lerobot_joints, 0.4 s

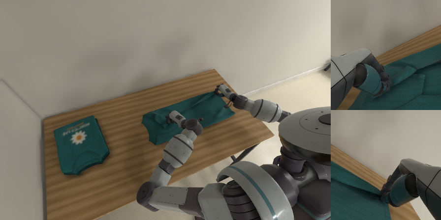R joints 51 53 -44 108 -11 -43 71, 798 -293 36, 58 -1 -82, 82 2 58, 0, tips 20 49 154, 30 61 154, 6 62 154. L joints 52 37 -50 123 -13 -94 73, 679 170 42, 35 15 -93, -85 -37 -38, 0, tips 19 -53 153, 31 -61 154, 6 -64 154. Torso joints 448. Base. Camera 99 501 1080, 53 -26 -81, -40 -92 3
{"right_j1.pos": 50.6, "right_j2.pos": 52.9, "right_j3.pos": -43.6, "right_j4.pos": 108.3, "right_j5.pos": -10.6, "right_j6.pos": -42.5, "right_j7.pos": 70.7, "right_grip.pos": 0, "right_thumb_x.pos": 19.7, "right_thumb_y.pos": 49.2, "right_thumb_z.pos": 153.6, "right_index_x.pos": 30.0, "right_index_y.pos": 60.7, "right_index_z.pos": 154.3, "right_middle_x.pos": 6.2, "right_middle_y.pos": 62.1, "right_middle_z.pos": 154.1, "left_j1.pos": 52.3, "left_j2.pos": 37.1, "left_j3.pos": -49.6, "left_j4.pos": 123.2, "left_j5.pos": -13.1, "left_j6.pos": -93.6, "left_j7.pos": 73.1, "left_grip.pos": 0, "left_thumb_x.pos": 19.1, "left_thumb_y.pos": -52.7, "left_thumb_z.pos": 152.8, "left_index_x.pos": 30.6, "left_index_y.pos": -60.8, "left_index_z.pos": 154.1, "left_middle_x.pos": 5.7, "left_middle_y.pos": -64.4, "left_middle_z.pos": 154.4, "t1.pos": 448.4, "forward.pos": 0.0, "left.pos": 0.0, "turn_left.pos": 0.0}

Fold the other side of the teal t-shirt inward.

{"right_j1.pos": 50.6, "right_j2.pos": 52.8, "right_j3.pos": -43.6, "right_j4.pos": 108.3, "right_j5.pos": -10.6, "right_j6.pos": -42.5, "right_j7.pos": 70.7, "right_grip.pos": 0, "right_thumb_x.pos": 22.7, "right_thumb_y.pos": 62.2, "right_thumb_z.pos": 147.6, "right_index_x.pos": 29.0, "right_index_y.pos": 58.7, "right_index_z.pos": 151.3, "right_middle_x.pos": 6.2, "right_middle_y.pos": 66.1, "right_middle_z.pos": 152.1, "left_j1.pos": 52.3, "left_j2.pos": 37.1, "left_j3.pos": -49.6, "left_j4.pos": 123.1, "left_j5.pos": -13.1, "left_j6.pos": -93.7, "left_j7.pos": 73.0, "left_grip.pos": 0, "left_thumb_x.pos": 23.1, "left_thumb_y.pos": -61.7, "left_thumb_z.pos": 147.8, "left_index_x.pos": 29.7, "left_index_y.pos": -58.8, "left_index_z.pos": 152.1, "left_middle_x.pos": 5.7, "left_middle_y.pos": -66.4, "left_middle_z.pos": 152.4, "t1.pos": 448.4, "forward.pos": -0.2, "left.pos": 0.0, "turn_left.pos": 0.0}
